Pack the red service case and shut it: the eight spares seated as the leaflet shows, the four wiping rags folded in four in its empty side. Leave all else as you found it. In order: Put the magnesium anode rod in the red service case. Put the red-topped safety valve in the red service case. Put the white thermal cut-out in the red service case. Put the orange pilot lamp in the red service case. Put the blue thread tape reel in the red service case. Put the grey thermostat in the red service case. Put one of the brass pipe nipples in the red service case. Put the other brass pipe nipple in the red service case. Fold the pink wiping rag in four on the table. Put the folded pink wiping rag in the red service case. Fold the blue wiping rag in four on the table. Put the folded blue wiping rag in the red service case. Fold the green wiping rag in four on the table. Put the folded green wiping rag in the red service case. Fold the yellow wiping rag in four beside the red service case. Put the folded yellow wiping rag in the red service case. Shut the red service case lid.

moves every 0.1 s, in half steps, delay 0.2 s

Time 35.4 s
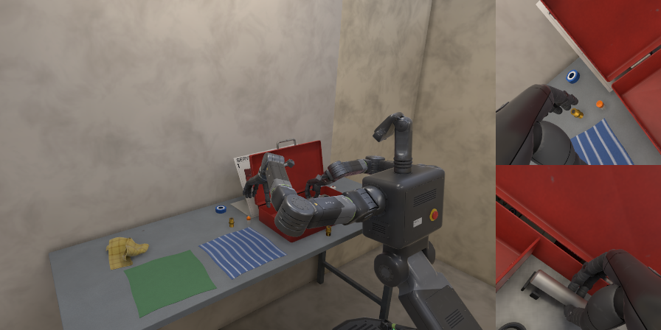C520 R579686635489599507442488580015t516531625i524561626m507561625r490543556l478542551e662652658 L512657572500600500554500416096t515512623i521394624m504394625r487393622l472396602e534623474

R502506499t501523491m499491497
R502506499
R500508500
R500508500
R502498499
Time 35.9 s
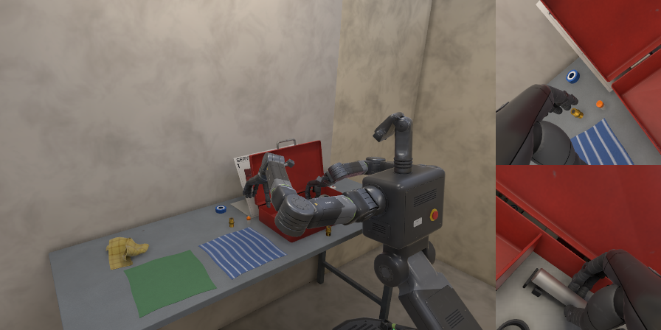C520 R579688635489599507442488580015t516531624i524561626m507561626r490543556l478542551e663653658 L512657572500600500554500416096t515512623i521394624m504394625r487393622l472396602e534623474

hold
hold
hold
hold
hold
hold
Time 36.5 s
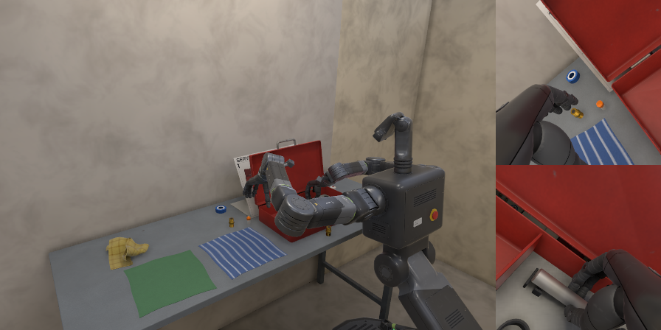C520 R579688635489599507442488580015t516531624i524561625m507561626r490543556l478542551e663653658 L512657572500600500554500416096t515512623i521394624m504394625r487393622l472396602e534623474

R502500501
hold
R502502501
R502504501
R502506501
R501508502
R501510502
R501512502
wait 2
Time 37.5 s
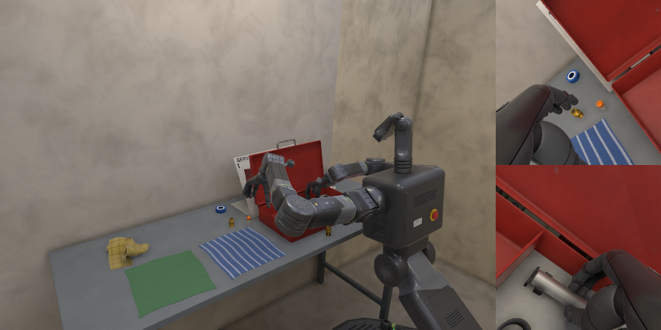C520 R579690635489599507442488580015t516531624i524561625m507560626r490543556l478542551e663654658 L512657572500600500554500416096t515512623i521394624m504394625r487393622l472396602e534623474

hold
R502498501500500500500
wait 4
Rt500523492
hold
hold
Rt500522493i498489497
Rt500511497i499495498m500496498
Rt500500499i500500499m500500501
Rt500499500i500501500m500501500
Rt500499500i500502500m500502500
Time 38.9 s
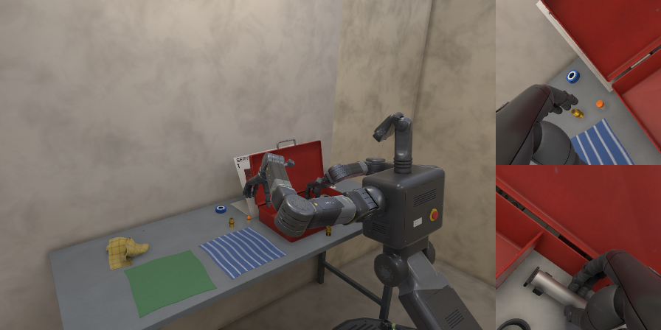C520 R579690635489599507442488580015t516530624i524561626m507560626r490543556l478542551e663654658 L512657572500600500554500416096t515512623i521394624m504394625r487393622l472396602e534623474

Rt500499500i500502500m500503499
Rt500498500i500503500m500504500
Rt499493500i500507500m500511500r500499504l500499501
Rt499495500m500512500l501498505
Rt499498500m499512500r500497504l500498504
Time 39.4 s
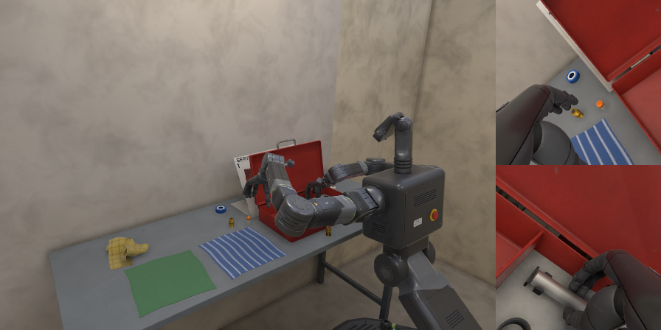C520 R579690635489599508442487580020t516527624i524564625m507562625r490543556l478542551e663654658 L512657572500600500554500416096t515512623i521394624m504394625r487393622l472396602e534623474

R499498504m499511500r500499505l501498506
Rm499511501r500499505
Rl501500504
Rm500510502r500500502l500500502
Rm500510502
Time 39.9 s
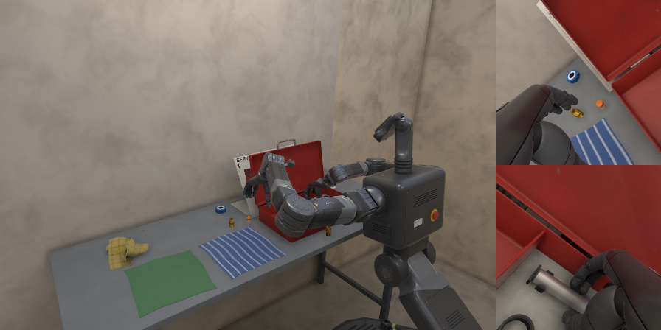C520 R579690634489599508441487580031t515523625i524570625m506568624r490540564l479539557e663654658 L512657571500600500554500416096t515512623i521394624m504394625r487393622l472396602e534623474

Rm500510501r500500501
Rm501510501
hold
R498496509
R497486511
R497472511m500510501
R501456510498500499500
R507446508
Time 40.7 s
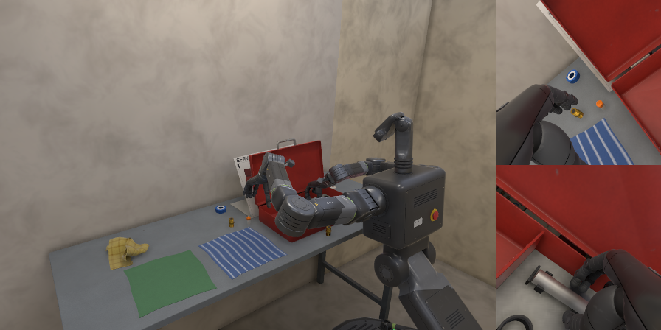C520 R579688634489599508442487580032t515523625i524570625m507571625r490540566l479539559e663654658 L512657571500600500554500416096t515512623i521394624m504394625r487393622l472396602e534623474

R516442504499498496500m500506501
R522444498499496496500m500498501
R531446491500496494500m500493500e506460507
R533450490500496494500m500492499e510450507
R529458494e512448505
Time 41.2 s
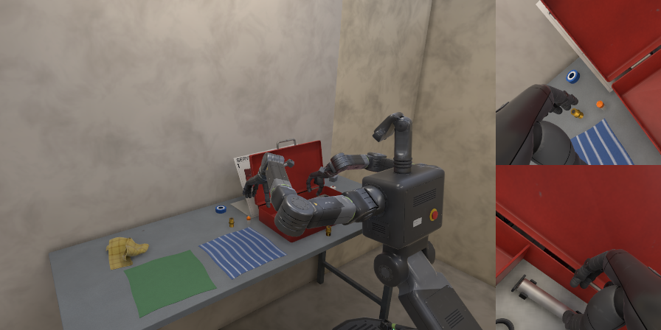C520 R582676635491599507440489579036t515523625i524570625m506577626r490540566l479539559e663648659 L512657572500600500554500416096t515512623i521394624m504394625r487393622l472396602e534623475

R522472496501498498500e509460504
R513486496
R506494498
hold
hold
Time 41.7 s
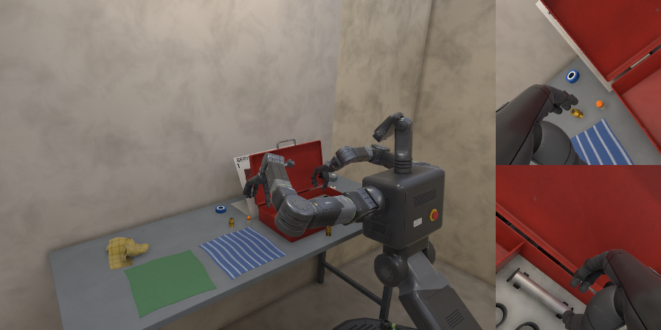C520 R588669634494600508438490578032t515523625i524570625m506571625r490540566l479539559e666638661 L512657572500600500554500416096t515512623i521394624m504394625r487393622l472396602e534623475

R505498503t500499500i500501500
R522496512498496499500t500496500i500504500m500504500
R541492526498492499500
R564488540498488499500m500503500
R577486549499484498500
R584486553497482497500e618500513
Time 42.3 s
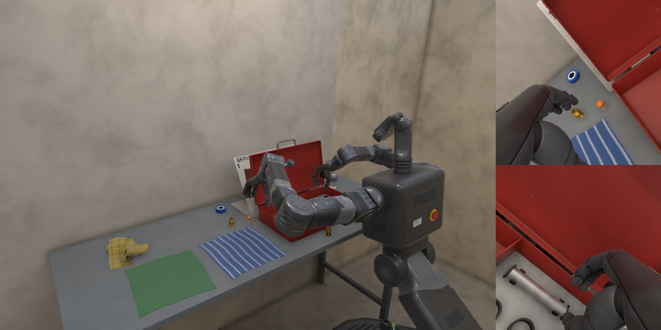C520 R591668636494600506436491577038t515520625i524573625m506574625r490540566l479539559e671639662 L512657572500600500554500416096t515512623i521394624m504394625r487393622l472396602e534623475

R583486551497484497500
R582484551498484499500
R582486553498484499500
R574488560497484497500
R565490565499484496500
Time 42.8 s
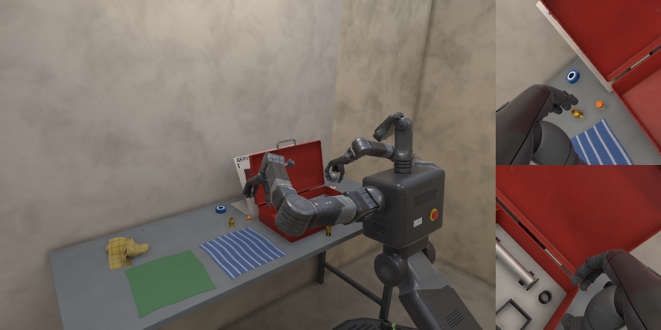C520 R608666647495600504427494568040t515519625i524574625m506574625r490540566l479539559e699640665 L512657572500600500554500416096t515512623i521394624m504394625r487393622l472396602e534623474

R546494578499486496500
R530498587497488497500
R517502595497490497500
R513502596499490498500
R514502598499490498500
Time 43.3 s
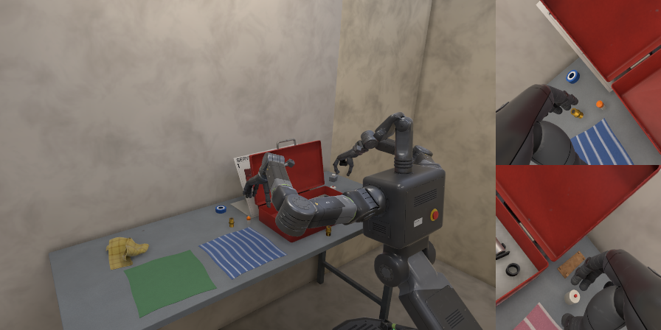C520 R624663666498600502418497557040t515519625i524574625m506574625r490540566l479539559e719642660 L512657572500600500554500416096t515512623i521394624m504394625r487393622l472396602e534623474

R511502597499490498500e494498502
R503504595499490498500e481496508
R490506586499492498500
R467510578499498498500
R447510568500504500500
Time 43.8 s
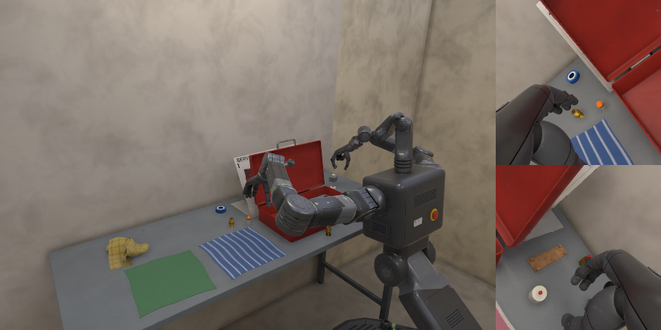C520 R626664690499600500413500550040t515519625i524574625m506574625r490540566l479539559e719643660 L512657572500600500554500416096t515512623i521394624m504394625r487393622l472396602e534623474

R434514561502508499500
R430516560502510499500
R427516559502510499500
R427520559502508501500
R428528554502506501500
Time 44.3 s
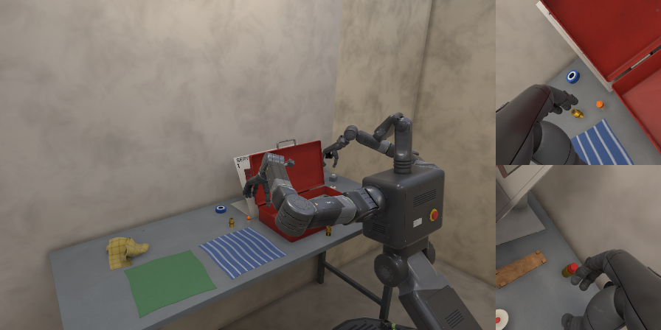C520 R614668707501600499415501552040t515519625i524574625m506574625r490540566l479539559e702643664 L512657572500600500554500416096t515512623i521394624m504394625r487393622l472396602e534623474

R432536547e408496493
R445536533502504499500
R462526519
R479516508
hold
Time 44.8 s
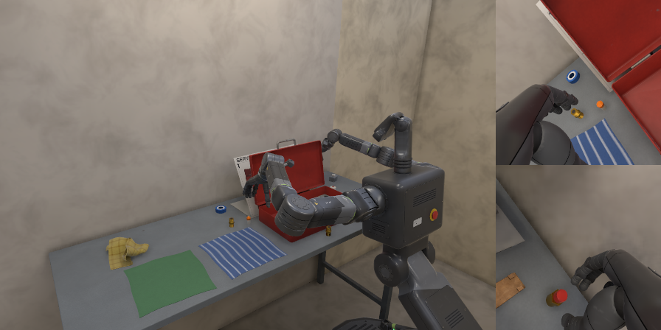C520 R597675720501600499417501556040t515519625i524574625m506574625r490540566l479539559e679642664 L512657572500600500554500416096t515512623i521394624m504394625r487393622l472396602e534623474

hold
hold
hold
R502506499
R502516499
